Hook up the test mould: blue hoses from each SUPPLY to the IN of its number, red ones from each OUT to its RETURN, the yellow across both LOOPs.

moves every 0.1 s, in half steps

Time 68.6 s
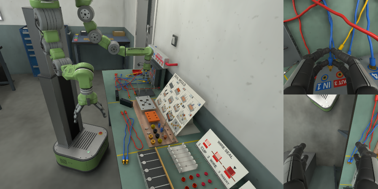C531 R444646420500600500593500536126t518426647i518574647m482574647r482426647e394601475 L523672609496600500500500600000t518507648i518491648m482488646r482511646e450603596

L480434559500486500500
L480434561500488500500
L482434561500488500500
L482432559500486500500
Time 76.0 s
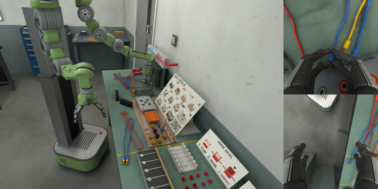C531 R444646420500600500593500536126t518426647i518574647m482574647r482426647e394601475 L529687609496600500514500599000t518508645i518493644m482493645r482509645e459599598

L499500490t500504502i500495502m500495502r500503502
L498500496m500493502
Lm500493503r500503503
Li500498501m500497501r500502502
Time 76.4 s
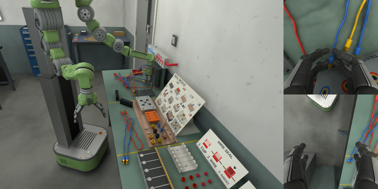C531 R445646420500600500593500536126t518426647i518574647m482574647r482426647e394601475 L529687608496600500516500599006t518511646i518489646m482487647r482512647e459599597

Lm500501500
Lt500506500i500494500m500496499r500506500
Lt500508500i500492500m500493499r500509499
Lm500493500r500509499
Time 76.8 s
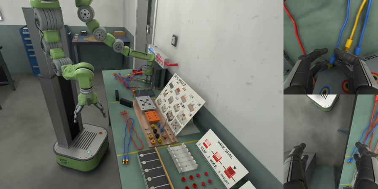C531 R444646420500600500593500536126t518426647i518574647m482574647r482426647e394601475 L529687608496600500516500599018t518517646i518484646m482484646r482518647e459599597

Lr500504499
Lr500500499
Lr500498500
L498500502500504498500
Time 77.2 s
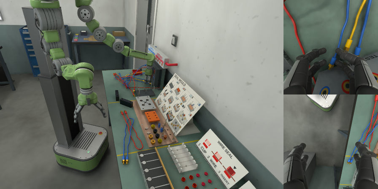C531 R444646420500600500593500536126t518426647i518574647m482574647r482426647e394601475 L529687608496600500516500599023t518519646i518481646m482481647r482520647e459599597

L500504502498510494500
L500510502499512492500r500499500
L500516502
L500516502
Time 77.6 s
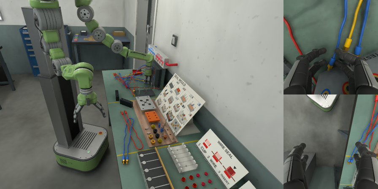C531 R444646419500600500593500536126t518426647i518574647m482574647r482426647e394601475 L529689608501600501522499598021t519517645i518481646m482481647r482518647e457601597

L500514500
Lt500503502r500501500
hold
Lt499504503r500502500
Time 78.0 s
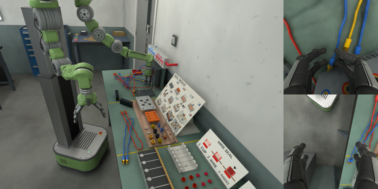C531 R444646419500600500593500536126t518426647i518574647m482574647r482426647e394601475 L529689608501600501521498598020t519517645i518481646m482481647r482518647e458600597

Lt500499502i500504500m500505500r500501500
Lt500498501r500501500
Lt500503501i500504500m500505500r500501500
Li500505500m500505500r500501500
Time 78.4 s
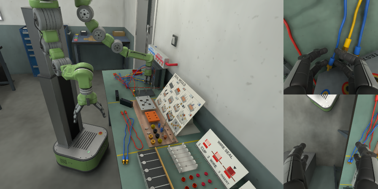C531 R444646419500600500593500536126t518426647i518574647m482574647r482426647e394601475 L529689609501600502522498598016t519516645i518484646m482486647r482517646e458600597

Lm500505500
Li500505500m500505500
Lt500504502i500505500m500505500
Li500505500m500501500
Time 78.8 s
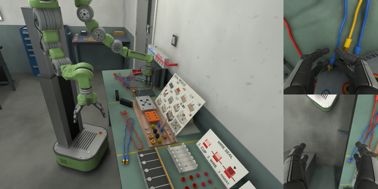C531 R444646419500600500593500536126t518426647i518574647m482574647r482426647e394601475 L529689608501600502521498598011t519517645i518490647m482490647r482518647e457601597

Li500505500
Li500505500m500499499
Li500505500
Li500505500
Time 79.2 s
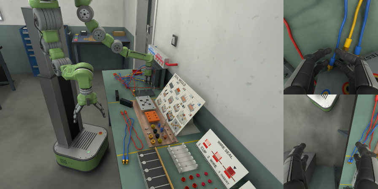C531 R444646419500600500593500536126t518426647i518574647m482574647r482426647e394601475 L529689608501600501521498598006t519517645i518495647m482489647r482518647e457601597

Li500505500
Lt499501501i500504498m500504499r500496499
Lt499493498i500514492m500516493r500484494
Lt500484494i500524483m500528485r500471486
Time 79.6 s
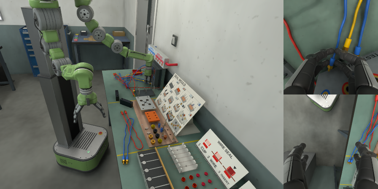C531 R444646419500600500593500536126t518426647i518574647m482574647r482426647e394601475 L529689609501600502521498598000t519516644i518503643m482491646r482516646e458601597

Lt500477490i500530477m500535477r500463479
Lt500478490i500526480
Lr500465479
Lm500535477
Lt499478490
hold
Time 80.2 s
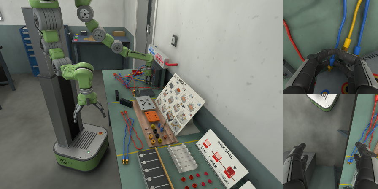C531 R444646420500600500593500536126t518426647i518574647m482574647r482426647e394601475 L529689609501600502522498598000t519515644i518505642m482492645r482514646e457601597

hold
hold
Lt500478490
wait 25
L498502496
L494486496
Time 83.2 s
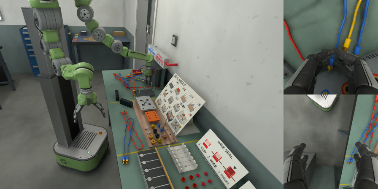C531 R444646420500600500593500536126t518426647i518574647m482574647r482426647e394601475 L529689609501600501522498598000t519515644i518505642m482492645r482514646e457601597

L492472495498500500500r500465479
L492462497i500526480
L490468497500500500500
Lr500464479
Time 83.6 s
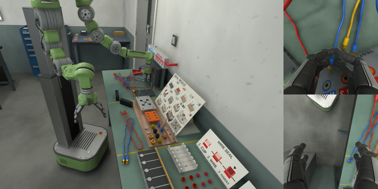C531 R445646420500600500593500536126t518426647i518574647m482574647r482426647e394601475 L529683608501600501522499598000t519514644i518505642m482492645r482514646e453603596

L496496500
hold
hold
hold
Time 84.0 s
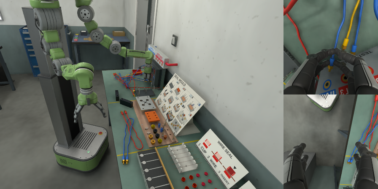C531 R445646420500600500593500536126t518426647i518574647m482574647r482426647e394601475 L528682608501600501522499598000t519514644i518505642m482492645r482514646e453603596

hold
hold
hold
L484490497
